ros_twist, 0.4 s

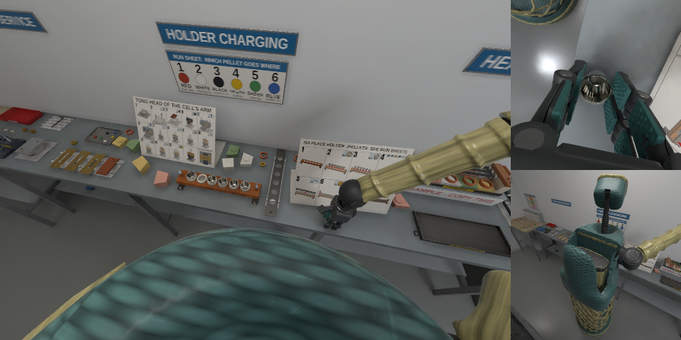R 465 -218 892, -1 -2 -100, 100 3 -1, 33. Base. Camera 121 16 1636, 57 14 -81, 23 -97 0

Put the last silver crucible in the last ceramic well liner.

twist: {linear: {x: 0.002, y: 0.000, z: 0.132}, angular: {x: 0.00, y: 0.00, z: 0.00}}
gripper: {position: 0.030}
cmd_vel: {linear: {x: 0.000, y: 0.000}, angular: {z: 0.000}}
